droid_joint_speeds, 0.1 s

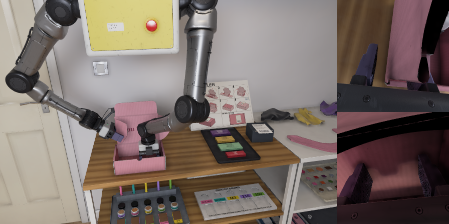R joints -19 -3 -35 77 -15 -64 34, 149 -8 15, 0 0 -100, 11 -99 0, 70. L joints 18 48 -90 95 -34 10 52, 215 135 124, 9 -81 -58, -99 -11 0, 44. Torso joints 741. Base. Camera -875 -98 677, 93 -1 -37, -2 -100 -3

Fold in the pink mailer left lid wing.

[0.00, -0.01, 0.00, -0.01, 0.00, 0.00, 0.01, 0.26, -0.32, 0.22, 0.30, 0.03, 0.02, 0.21, -0.23, 0.47, 0.000, 0.000, 0.000, 0.00]
